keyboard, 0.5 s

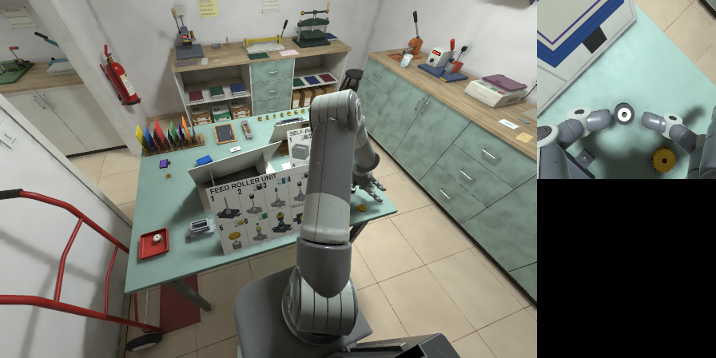R 434 821 646, 23 94 26, 85 -7 -52, 37, tips 0 -32 158, 30 122 159, 0 29 160, -30 125 157. Base. Head -20 50. Camera 865, 0 77 64, 100 0 0

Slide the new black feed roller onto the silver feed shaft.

> f18 w1 x5 thumb 0 3 -1 index 0 -3 3 middle 0 -3 -1 ring 0 -5 4
